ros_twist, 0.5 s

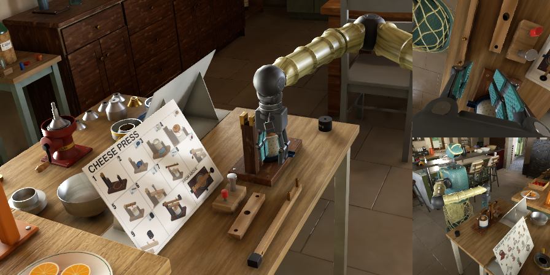R 622 22 890, 0 1 -100, 98 17 0, 48. Camera -75 1129 1681, 57 -67 -48, -79 -60 -11

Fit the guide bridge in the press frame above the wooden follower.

twist: {linear: {x: -0.001, y: 0.208, z: -0.103}, angular: {x: 0.00, y: 0.01, z: 0.03}}
gripper: {position: 0.048}
